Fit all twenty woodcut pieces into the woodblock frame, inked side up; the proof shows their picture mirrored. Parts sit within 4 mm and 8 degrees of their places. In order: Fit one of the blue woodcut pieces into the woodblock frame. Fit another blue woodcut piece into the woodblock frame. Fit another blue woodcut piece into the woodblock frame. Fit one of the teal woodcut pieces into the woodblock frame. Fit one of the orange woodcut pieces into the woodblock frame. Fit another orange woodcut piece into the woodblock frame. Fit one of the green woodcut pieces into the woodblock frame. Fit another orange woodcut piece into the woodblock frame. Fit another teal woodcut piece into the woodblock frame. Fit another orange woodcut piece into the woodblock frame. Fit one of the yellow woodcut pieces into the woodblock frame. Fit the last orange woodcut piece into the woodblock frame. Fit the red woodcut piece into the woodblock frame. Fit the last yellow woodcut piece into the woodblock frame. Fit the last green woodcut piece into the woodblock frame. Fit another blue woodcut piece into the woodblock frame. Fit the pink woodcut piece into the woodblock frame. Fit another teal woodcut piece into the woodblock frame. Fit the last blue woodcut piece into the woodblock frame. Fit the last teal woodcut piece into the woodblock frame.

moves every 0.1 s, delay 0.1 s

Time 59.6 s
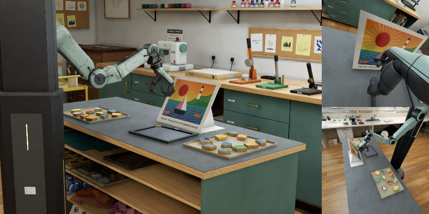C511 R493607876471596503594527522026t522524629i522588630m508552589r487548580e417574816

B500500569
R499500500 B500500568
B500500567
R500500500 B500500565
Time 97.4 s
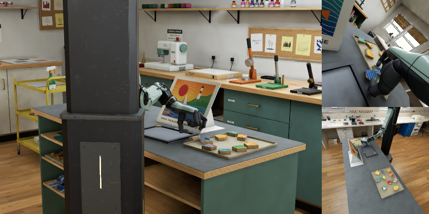C511 R538636790522595476594473480029t522523629i522590631m508552590r487548580e472582724

R502511497
R502511497
R502509498
R502506499
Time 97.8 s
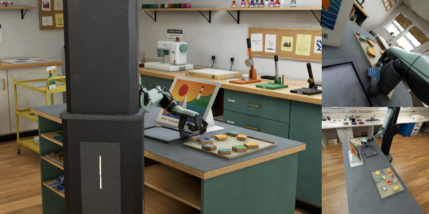C511 R539641789522595476594473480029t522523629i522590631m508552590r487548580e472583723

hold
hold
Rt500501500i499499499
Rt501504500i500496500
Ri500496500
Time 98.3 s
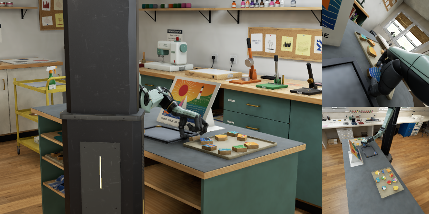C511 R539641789521595476595474480028t521523629i522589630m508552590r487548580e472583723

Rt501504500i501495500
Rt501505500i501495500
Ri501495500
Rt501500500i500499500
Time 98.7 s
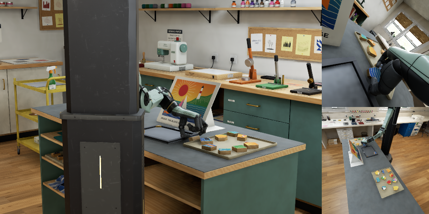C511 R539641789521595476594474480023t521526629i523584631m508552590r487548580e472583723

Rt501503499i500496498m500500498r500500499
Rt501506498i501494497m500499496r500500496
Rt501508498i501493497
Rm500500496r500500496
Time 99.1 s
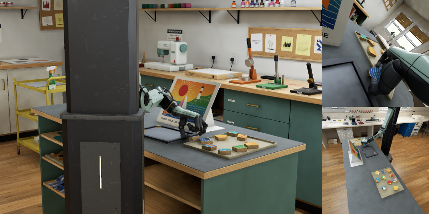C511 R539641789521595476594474480023t522526629i523584631m508552587r487548577e472583723

Rt501508497i501491497m500500496r500500497
Rm500500496r500500497
Rm500500496r500500497
Rm500500496r500501497
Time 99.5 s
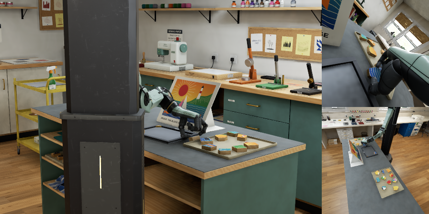C511 R539641789521595476594474480022t522526629i522584631m508551582r487548573e472583723

hold
R500499499m500500497r500501497
R500495499
R501488499m500501498r500501498
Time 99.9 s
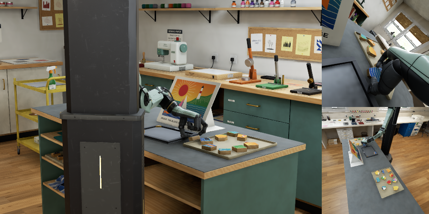C511 R539641789521595476594474480022t522526629i522584631m508552578r487550570e472583723

R500482500t500507497i501492497r500501498
R497481501500498500500t500504498i501494498m500502499r500502499
R494483502501494500500i501495498
R488487504501488501500m500501501r500500501
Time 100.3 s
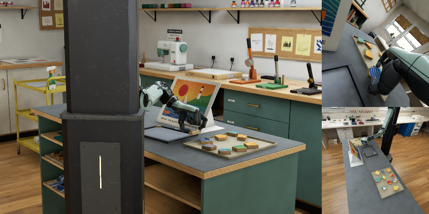C511 R538633789522595477595474483023t523526629i522584631m508553577r487551568e472584721

R482490507501483502500t499504498
R476493510502477503500i501493498
R472496511503472504500t499505498m500500499
R470498512502469505500t499506498i501492497r500501499
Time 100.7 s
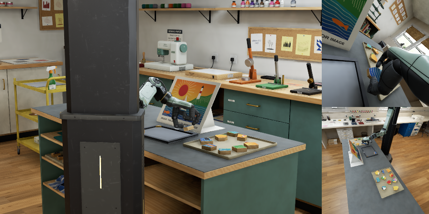C511 R530630793524596486597477511023t522527629i523585631m508554578r487551569e467589712

R471499512502469505500t500507498i502491497
R471500512502469505500m500500499
R471501513501470506500i501490496
R471501514500469506500
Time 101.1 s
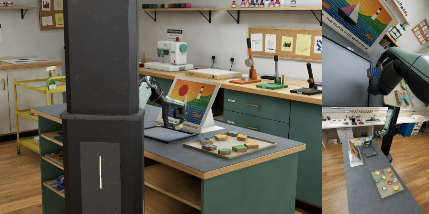C511 R516629799520598499583484554023t522527629i523584631m508554576r487552568e463594698

R471500514500469506500
R471500513499469506500
R471500514499469506500
R471500515498469506500
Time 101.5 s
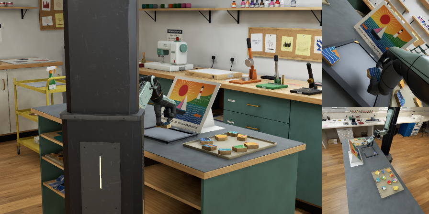C511 R503629805512599504550491586023t522526630i522584631m508554576r487552568e463596693

R471500515497469506500
R471502515497469505500
R472506515497470505500
R476508513497475504500
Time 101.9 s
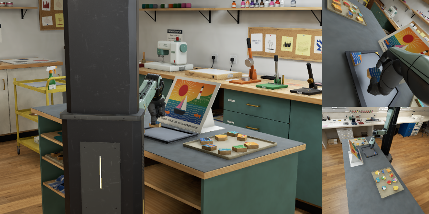C511 R489630811504600503506497600023t522526630i522584631m508554576r487552568e465594698

R481510510497480503500
R487511506498486502500
R493508504499492502500
R496504501
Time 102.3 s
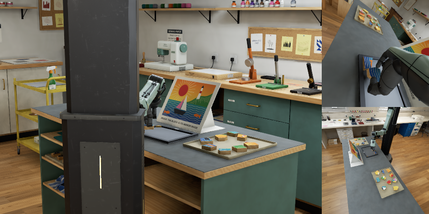C511 R482634814501600499479501598023t522526630i522584631m508554576r487552568e467592705

R499501501t499507497i501492497
Rt499504498i501494498
Ri501495498m500500501
Rm500500502r500499501
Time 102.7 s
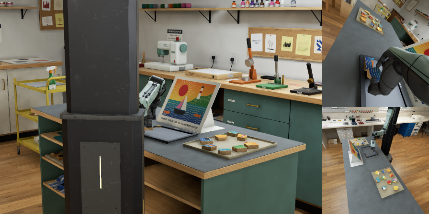C511 R481635815500600499477501597023t521526629i522584631m508554576r487552568e468591706

hold
Rr500499502
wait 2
R500501499500500501500
R501502499499500502500
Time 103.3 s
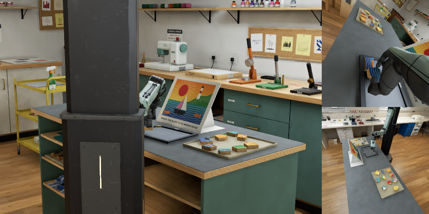C511 R481635815500600499477501597023t521527629i523585631m508554578r487551570e468591706

R501503500499501502500
R501504501
R500505500
R500504499
